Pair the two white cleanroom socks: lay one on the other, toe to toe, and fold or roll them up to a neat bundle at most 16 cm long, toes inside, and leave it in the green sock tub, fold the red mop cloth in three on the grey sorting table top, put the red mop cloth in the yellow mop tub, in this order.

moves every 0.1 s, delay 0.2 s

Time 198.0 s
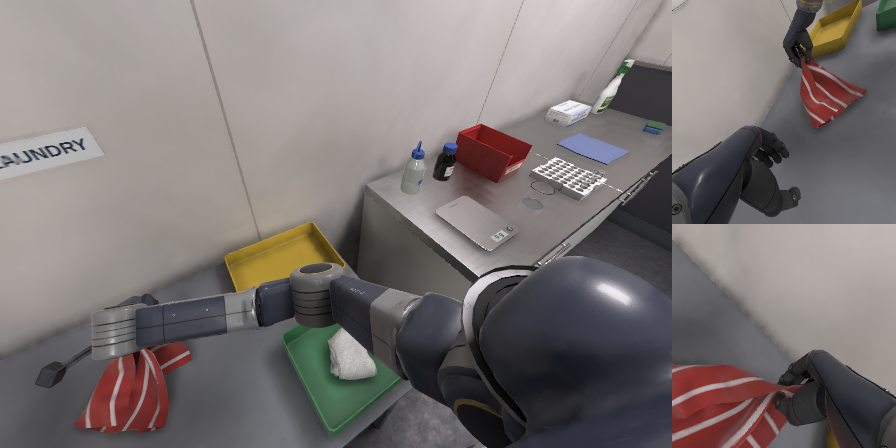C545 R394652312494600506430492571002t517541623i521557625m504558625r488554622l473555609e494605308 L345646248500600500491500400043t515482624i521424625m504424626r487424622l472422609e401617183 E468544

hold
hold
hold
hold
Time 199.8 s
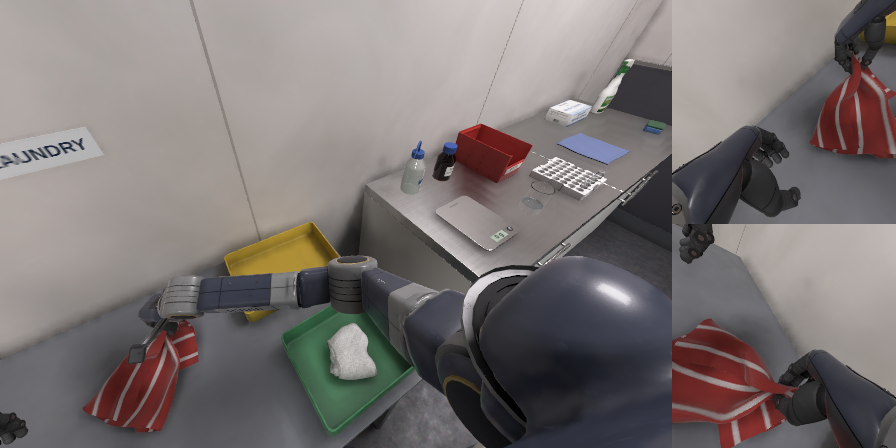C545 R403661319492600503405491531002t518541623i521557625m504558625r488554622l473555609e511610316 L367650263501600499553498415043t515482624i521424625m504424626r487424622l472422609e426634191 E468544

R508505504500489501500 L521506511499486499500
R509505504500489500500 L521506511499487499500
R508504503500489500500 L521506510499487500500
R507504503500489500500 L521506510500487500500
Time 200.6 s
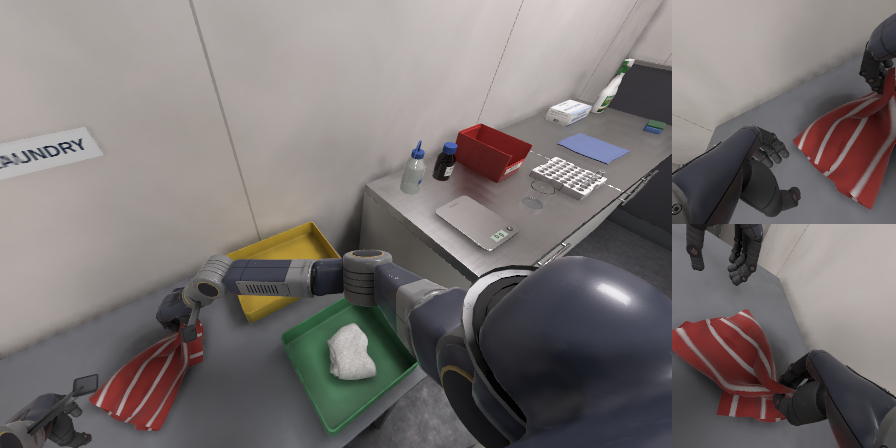C545 R408666322491600500400491499002t518541623i521557625m504558625r488554622l473555609e516610318 L384655272504600498581496442043t515482624i521424625m504424626r487424622l472422609e443639201 E468544

R507504503500490500500 L518505509500488500500
R505503502500493500500 L514504506499491500500
R504502500500495500500 L509503503499495499500
L504501501500498499500
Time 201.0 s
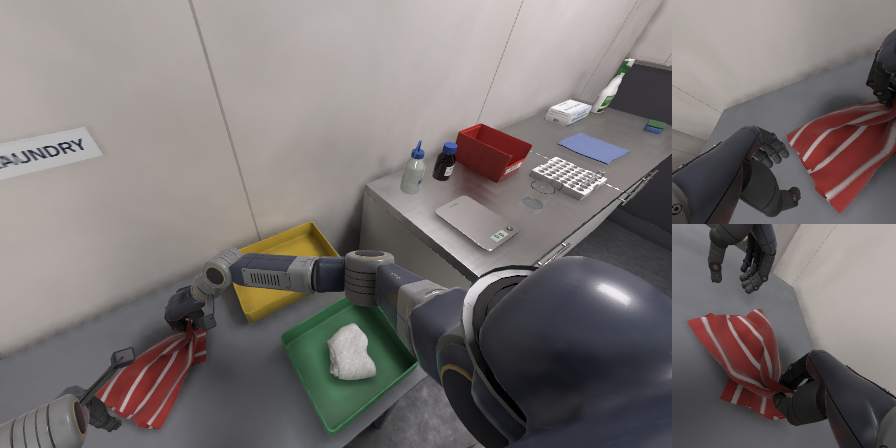C545 R411668324491600498402491484001t518541623i521557625m504558625r488554622l473555609e517610318 L392657276504600498591496458043t515482624i521424625m504424626r487424622l472422609e447639203 E468544

L502500500
hold
hold
hold
hold
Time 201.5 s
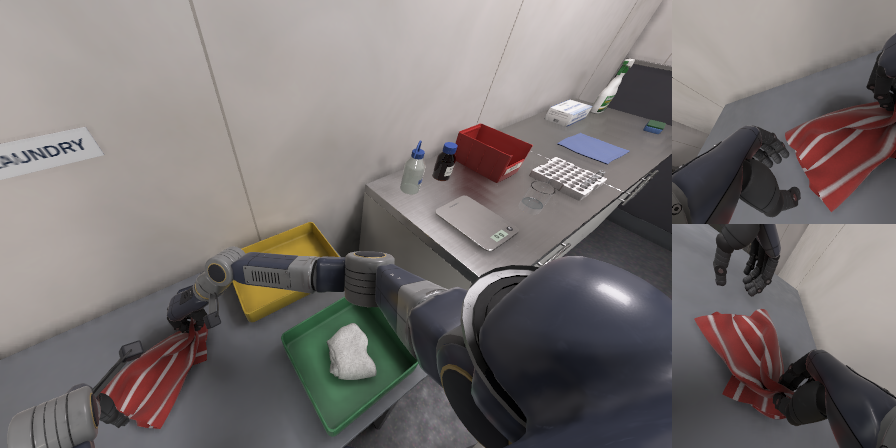C545 R412669324491600498402491481001t518541623i521557625m504558625r488554622l473555609e517610318 L393658276505600498592495461043t515482624i521424625m504424626r487424622l472422609e445639203 E468544

L500500498
hold
L501500498
hold
L501500499
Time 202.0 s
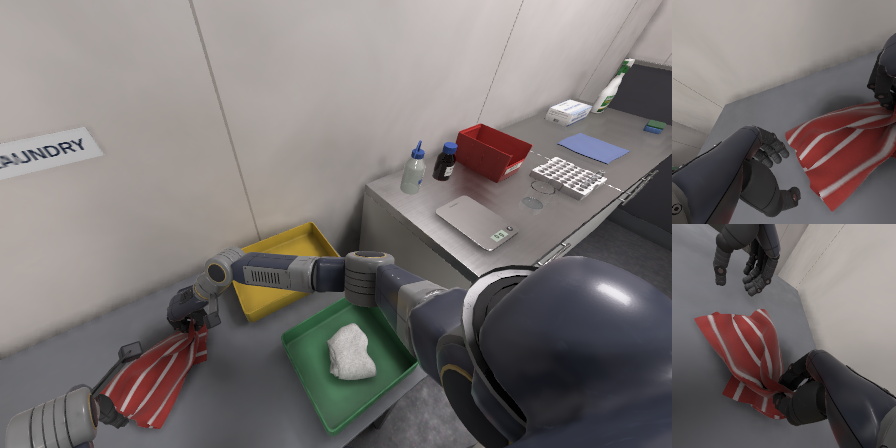C545 R412669324491600498402491481001t518541623i521557625m504558625r488554622l473555609e517610318 L393658276505600498592495461043t515482624i521424625m504424626r487424622l472422609e445639203 E468544

hold
L500501501t500502500i500499500m500499500r500498500l500498500e484499496
Re499497502 L498504504499499499500e471498493
L495508508498498497500t500505500i500495500m500495500r500495500l500495500
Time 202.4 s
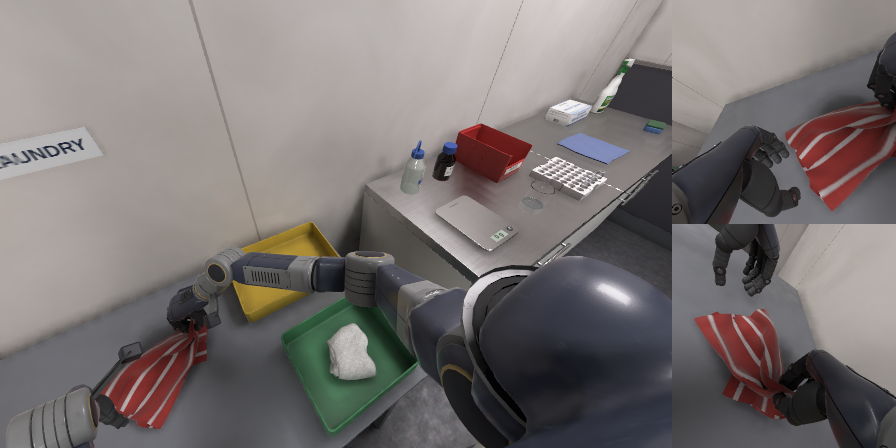C545 R412669324491600498402491481001t518541623i521557625m504558625r488554622l473555609e516610318 L393658277505600498592495461044t515482624i521424625m504424626r487423622l472421609e444639202 E468544

L492512515498497495500i500496500
L490516519499496494500t500506500i500494500m500494500r500494500l500495500
L490518519499496494500
L493518515499497496500i500497500m500497500l500497500
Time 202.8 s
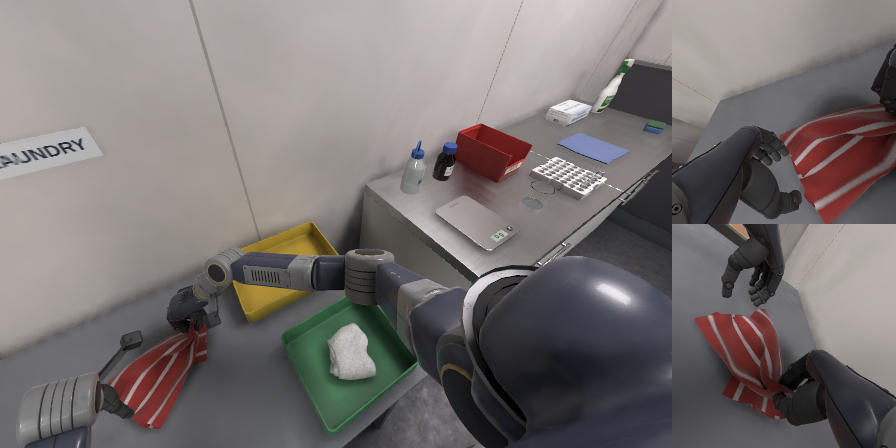C545 R412669324491600498402491481001t518541623i521557625m504558625r488554622l473555609e517609319 L390662281510599496593489464052t515487624i521420625m504419626r487419622l472417609e430637202 E468544

L496518509499499498500
L499516504500500499500t500501500
L500513500
L501509499
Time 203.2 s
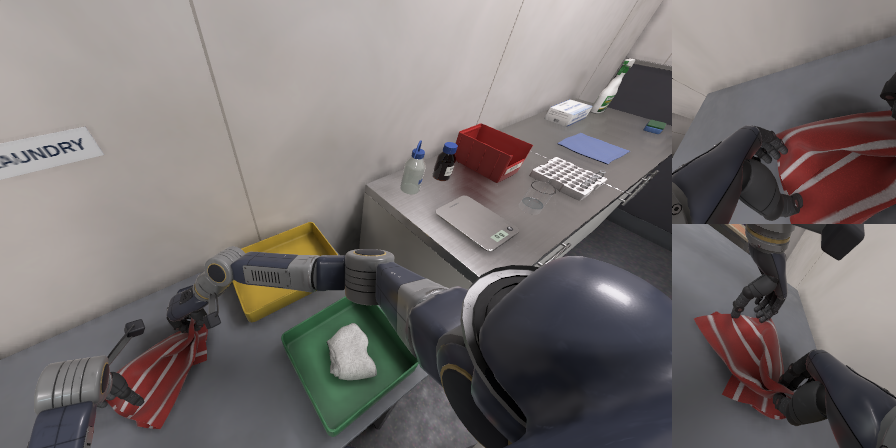C545 R412669324491600498402491481001t518541623i521557625m504558625r488554622l473555609e517609319 L387671287516598494593483468059t515490624i521416625m504416626r487416622l472413609e421634206 E468544

L501506499
L502503499e497499499
L505502498
L509502497i500499500m500499500
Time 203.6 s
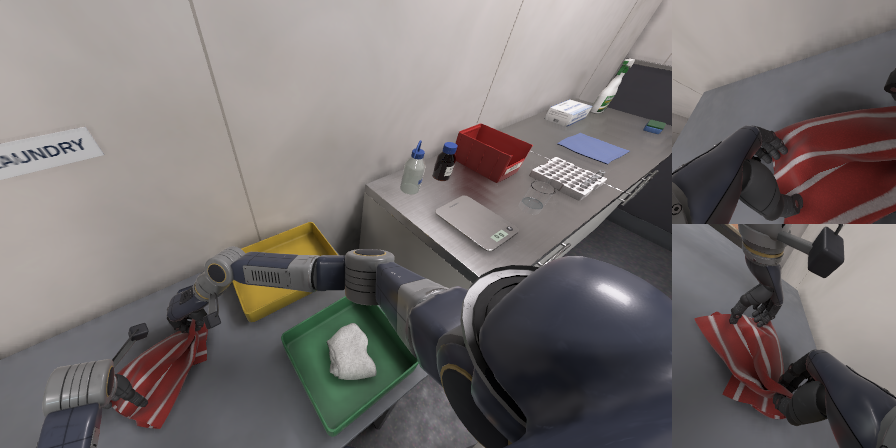C545 R412669324491600498402491481001t518541623i521557625m504558625r488554622l473555609e517609319 L387674287516599495593483467059t515491624i521417625m504416625r487416622l472413609e422635206 E468544

L514502495
L518501494
L520501493
L520502493i499501500
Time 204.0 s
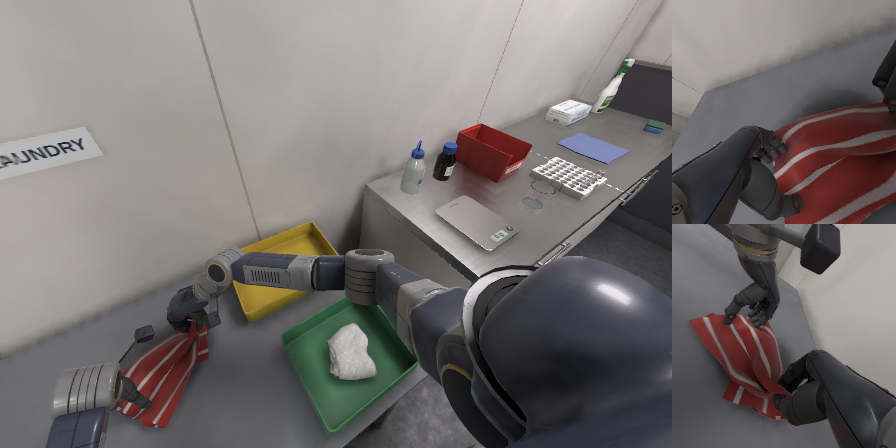C545 R412669324491600498402491481001t518541623i521557625m504558625r488554622l473555609e517609319 L391674286515599495593484467060t515491624i521415625m504415625r487416622l472413609e425636205 E468544

L520502493
L520502493
L519502493
L516501494
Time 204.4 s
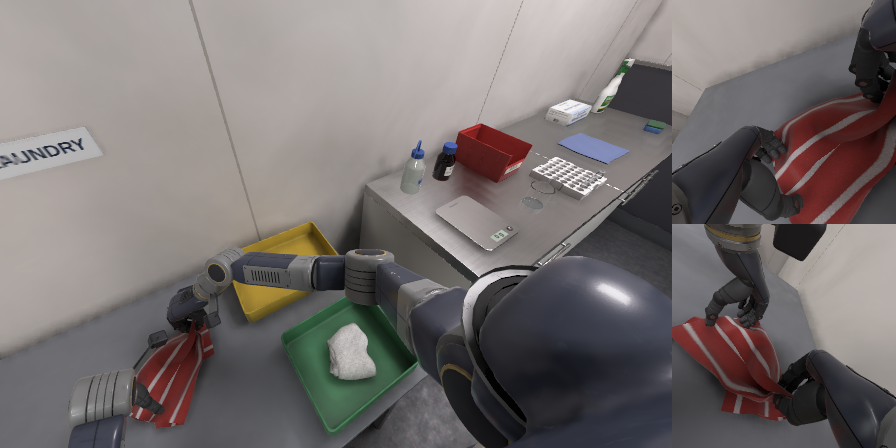C545 R412669324491600498402491481001t518541623i521557625m504558625r488554622l473555609e517609319 L398674284515599495593484467060t515491624i520415625m504415625r487416622l472413609e434638203 E468544

L512501496i501502501
L507501497m500500501
hold
hold
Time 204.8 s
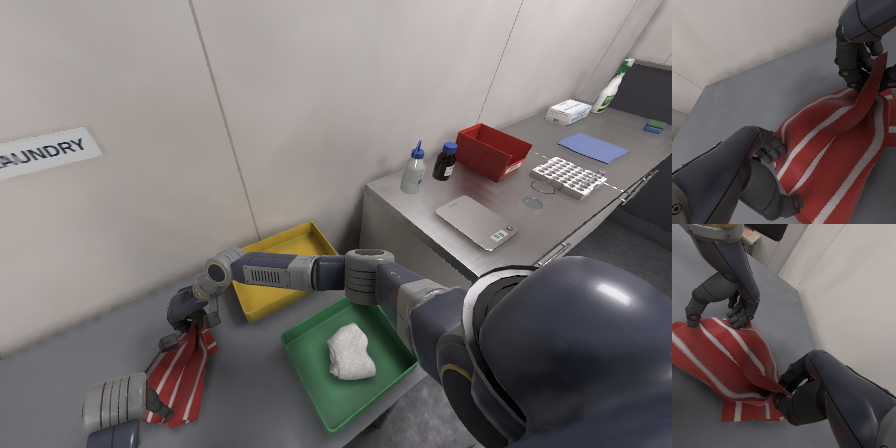C545 R412669324491600498402491481001t518541623i521557625m504558625r488554622l473555609e516609319 L404674282516599495593484467060t515491624i521415626m504416625r487416622l472413609e444639203 E468544

L502502499i500502500
hold
Li500502499
L502500498
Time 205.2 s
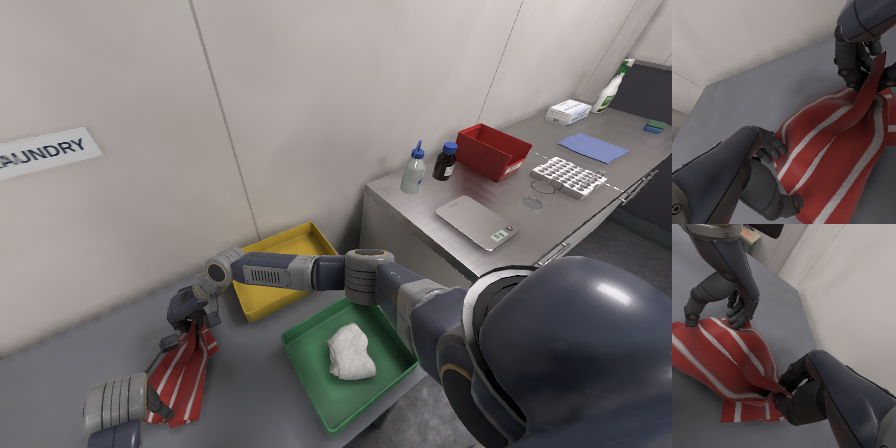C545 R412669324491600498402491481001t518541623i521557625m504558625r488554622l473555609e517609319 L404674282515599495593484467060t515491624i521416626m504416626r487416622l472413609e444639203 E468544

R500500500 L502496498m500499500
R499500500 L501489498
R498499499 L500481498i500499500
R496499499501502500500 L496477496500503500500
R495500500501505500500 L490479492501508501500i500498500e493499497
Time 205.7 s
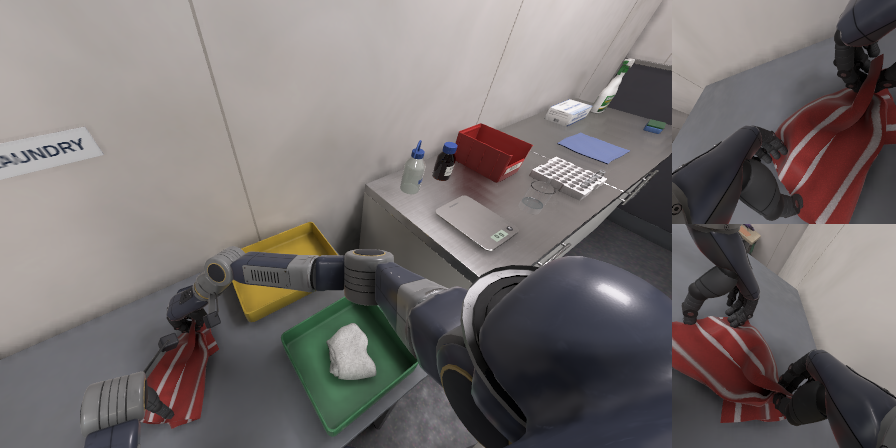C545 R411669324491600498402491481001t518541623i521557625m504558625r488554622l473555609e516609319 L404672281516599494593483468059t515491624i521417625m504415626r487416622l472413609e443639203 E468544

R495501501500508500500 L485482488502512502500e509500496
R494501501500510500500 L481484484502515503500
R494501500500510500500 L478485483502517504500
R493501500500510500500 L477486483502517504500
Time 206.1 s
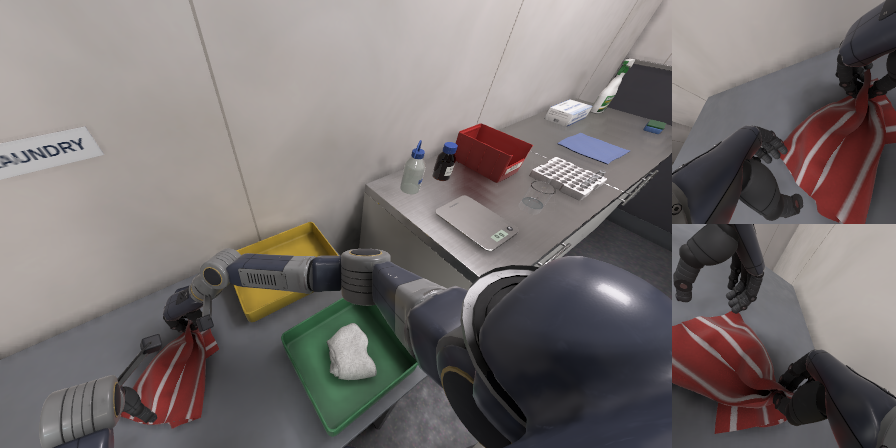C545 R409669324491600499401491488001t518541623i521557625m504558625r488554622l473555609e515609318 L400663279514599494589485458060t515491624i521416625m504415626r487416622l472413609e441639202 E468544

R493501501500511500500 L477487483502517503500
R493502501501511500500 L477487482502518503500
R493502500501511500500 L477486482502518503500
R493502500500512500500 L478487481502517503500e477497484
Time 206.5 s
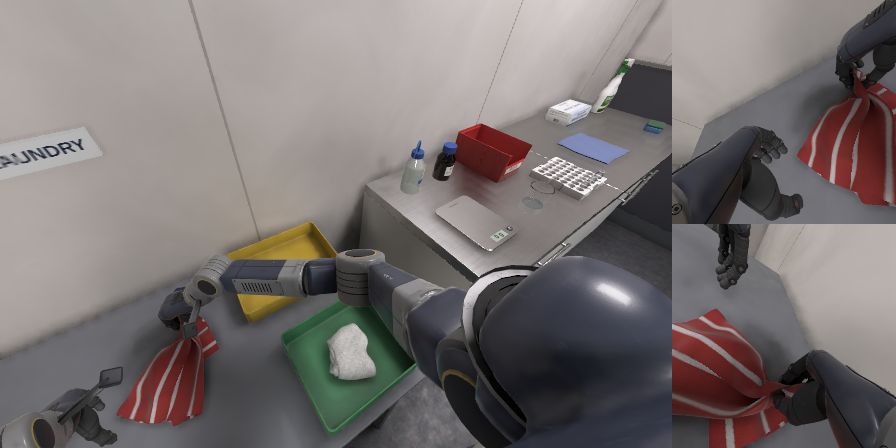C545 R406670325492600500400492504001t518541623i521557625m504558625r488554622l473555609e512609318 L389657272508600495576490436060t515491624i521416625m504415626r487416622l472413609e446639202 E468544

R492503500500514500500 L478489479502517502500e475495481
R491504499500515500500 L478490479502517501500e473493479
R491504499500515499500 L478490479502518501500e472490478
R491504500500515499500 L478490478502518501500e472488479
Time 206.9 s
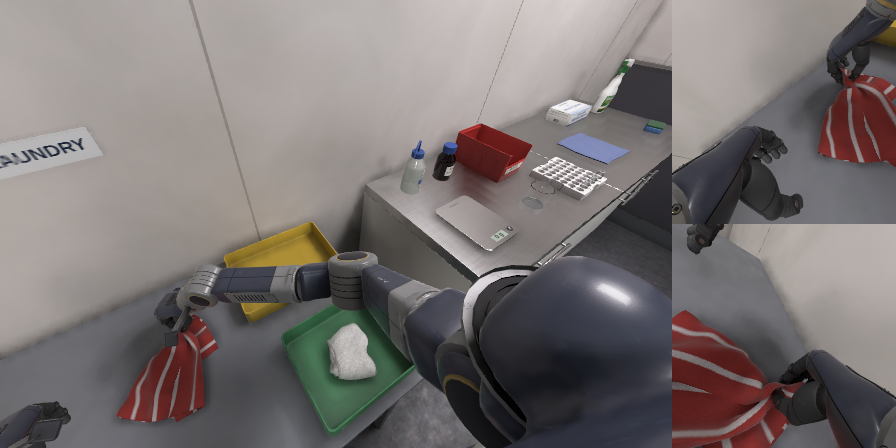C545 R402672326492600502403492525001t518541623i521557625m504558625r488554622l473555609e507609315 L377651263502600496554496416060t515491624i521416625m504415626r487416622l472413609e434637194 E468544

R491504501500515499500 L479490479502517501500e473487480
R491504501500514499500 L480491480502516501500
R493504500500511499500 L484492483502513500500
R496503500500508500500 L489494489501509500500
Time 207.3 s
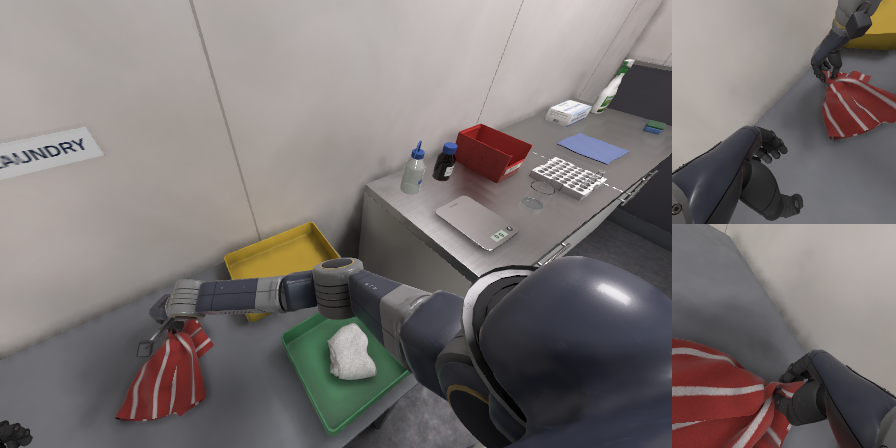C545 R397673326495600503411494546001t517541623i521557625m504558625r488554622l473555609e500608311 L367647255500600499530499405060t515491624i521416625m504415626r487416622l472413609e423632186 E468544

R499501500500504500500t499510497i499493498 L495497495
R500500500t499503499i500496499m500499499r500501500l500502500 L500498498500501500500
R501499500500500500500t498493501i500503500m500504500r500507500l499508500
R501499501t498490501i500505500m500505500r500508500l499509500
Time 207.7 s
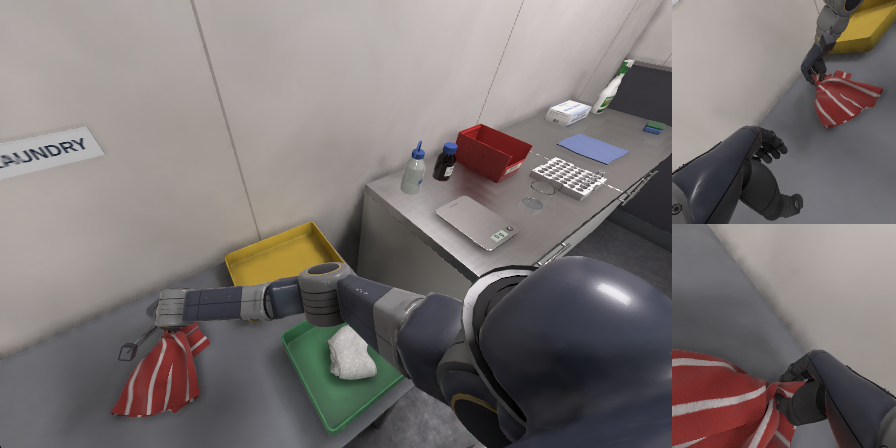C545 R396675326496600503416495554001t517541623i521558626m504558625r488554622l473555609e497607309 L363646251500600500519500402060t515491624i521416625m504415626r487416622l472413609e419629184 E468544

R500499501t498487501i500509500m500508500r500508499l500509500
Rt499489501r500507500l501508500 L501500500
R500498499499500499500t500492500i500506500m500506500r500507500l501507500
Rt500494500i500506500m500505500r500507500l500507500
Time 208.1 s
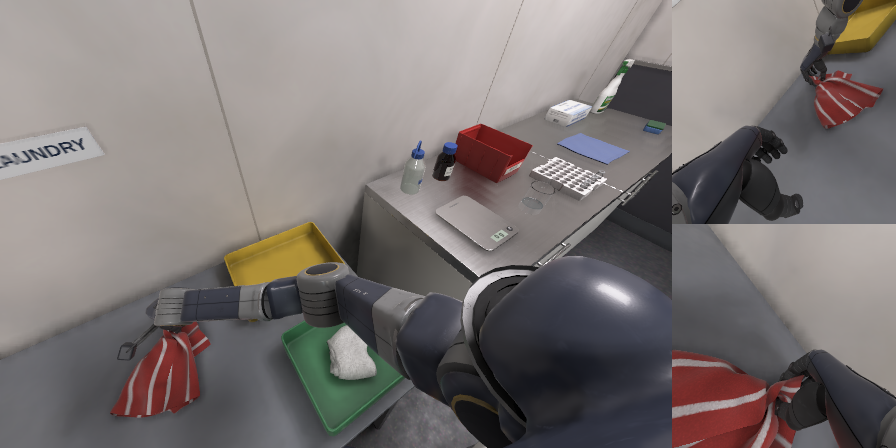C545 R395675327496600503416495554019t515530624i521564625m504564625r488563621l472565609e497607309 L363645250500600500519500402060t515491624i521416625m504415626r487416622l472413609e419629184 E468544

R500498500t500494500i500507500m500507500r500507500l500507500
Rt500494500i500506500m500506500r500506500l500506500
R501496500t500494500i500506500m500506500r500506500l500506500
R502491500500501500500
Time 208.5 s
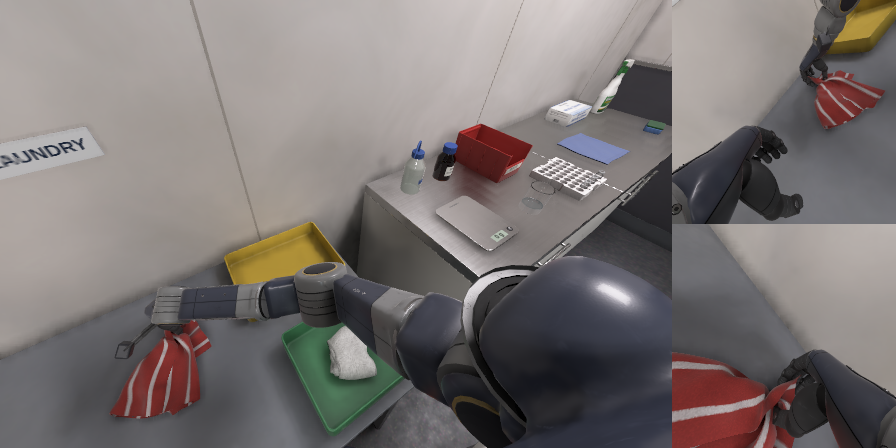C545 R395674327497600502416496554034t515523624i521572625m504571625r487572622l472574609e496606308 L363646250500600500519500402060t515491624i521416625m504415626r487416622l472413609e419629184 E468544

R503482500500502499500t500493500i500506500m500506500r500506500l500506500
R504474498499502499500r500505500e502491509
R511472495499503499500t501493500i500506500m500506500r500506500l500505500e509494513
R522478489500504499500l500504500
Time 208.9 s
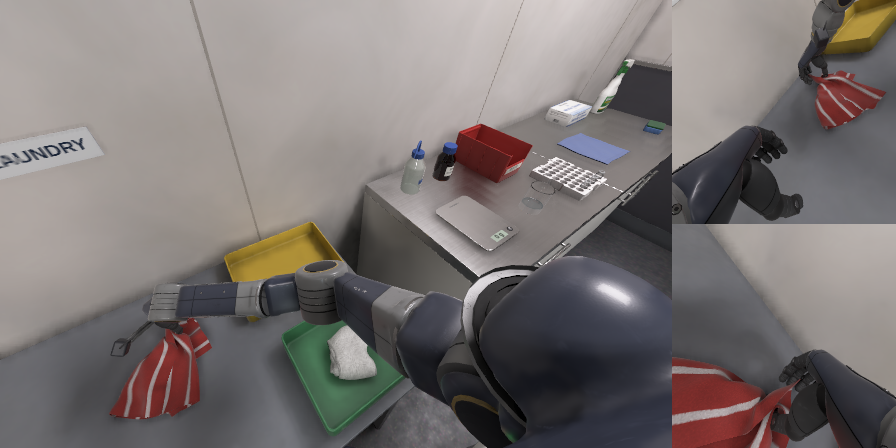C545 R395669327498600502417497556047t514516624i521578625m504578625r487578622l472581610e497605311 L363646250501600500519500402060t515491624i521416625m504415626r487416622l472413609e419629184 E468544

R534488483500505500500t500496500i500504500m500504500r500504500l500504500
R543495479500505500500t500498500i500502500r500502500
R541499480499505500500
R530500485e521511501
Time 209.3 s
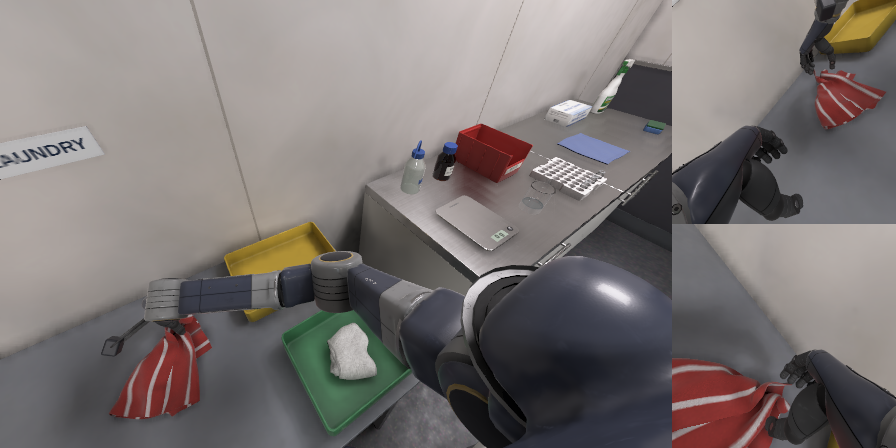C545 R403661322498600502420497560057t515511624i521583625m504583625r487583622l472586609e505607315 L363645250501600500519500402060t515491624i521416625m504415626r487416622l472413609e419629184 E468544

R517500491500502499500
R508501496
R503501498
hold
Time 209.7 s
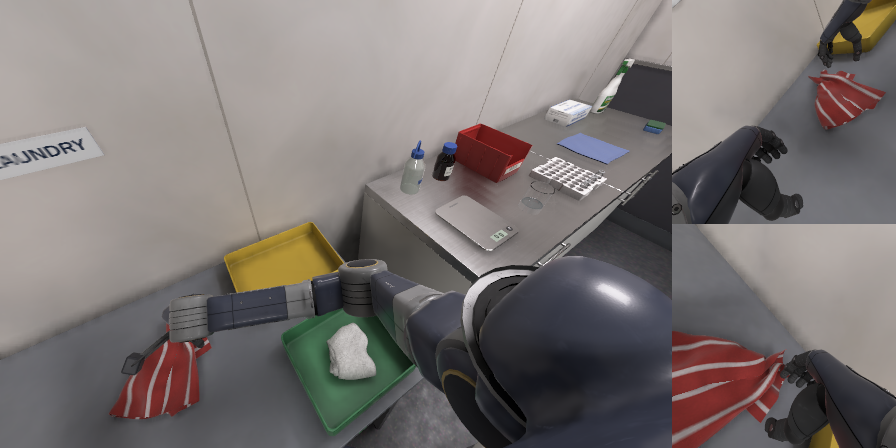C545 R415661316498600502423497564060t515510624i521584625m504584625r487584622l472587609e514613315 L363645250500600500519500402060t515491624i521416625m504415626r487416622l472413609e419629184 E468544

R501499500
hold
hold
L502498500
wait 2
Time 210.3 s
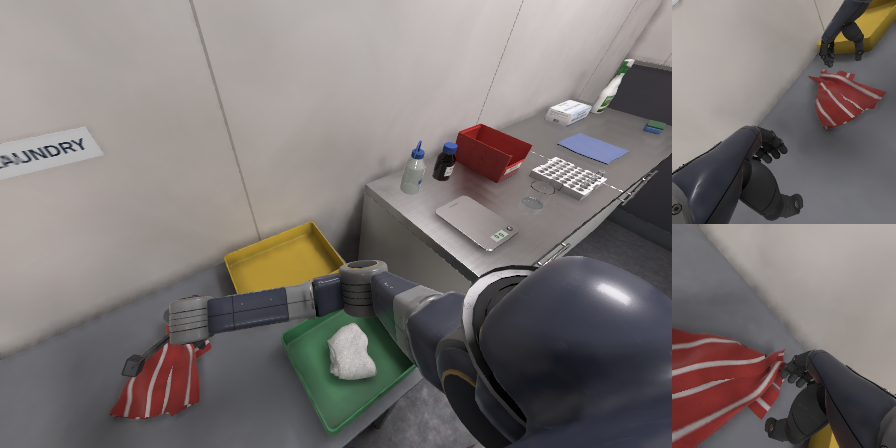C545 R416661316499600502424498564060t515510624i521584625m504584625r487584622l472587609e515613315 L363646250500600500519500402060t515491624i521416625m504415626r487416622l472413609e419629184 E468544

hold
R499503502500502500500
R496508505500505500500t500501500m500499500l500499500
R492515507500508500500
